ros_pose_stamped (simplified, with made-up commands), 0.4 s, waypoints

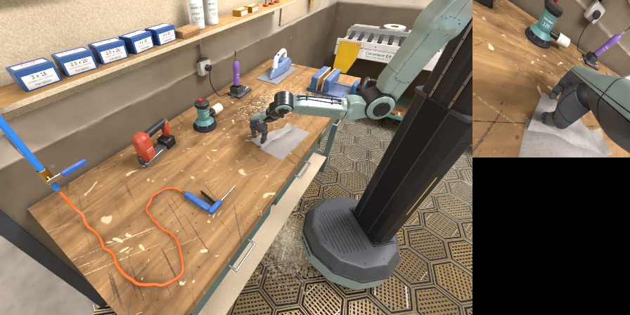R 589 -189 920, 0 2 -100, 38 -92 -2, 22, tips 20 27 149, 20 85 150, 8 52 89, -13 48 80. Camera 812 665 1593, -10 -73 -67, -99 16 -3
pose: {position: {x: 0.5886, y: -0.1887, z: 0.9200}, orientation: {x: -0.980, y: -0.196, z: -0.001, w: 0.011}}
gripper: {position: 0.0225}
thumb: {thumb_x: 0.0195, thumb_y: 0.0270, thumb_z: 0.1487}
index: {index_x: 0.0195, index_y: 0.0852, index_z: 0.1499}
middle: {middle_x: 0.0075, middle_y: 0.0519, middle_z: 0.0889}
ring: {ring_x: -0.0133, ring_y: 0.0484, ring_z: 0.0798}

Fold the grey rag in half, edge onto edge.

pose: {position: {x: 0.5848, y: -0.1823, z: 0.9153}, orientation: {x: -0.980, y: -0.197, z: 0.002, w: 0.016}}
gripper: {position: 0.0048}
thumb: {thumb_x: 0.0206, thumb_y: 0.0380, thumb_z: 0.1465}
index: {index_x: 0.0214, index_y: 0.0725, index_z: 0.1481}
middle: {middle_x: 0.0079, middle_y: 0.0518, middle_z: 0.0826}
ring: {ring_x: -0.0133, ring_y: 0.0485, ring_z: 0.0737}
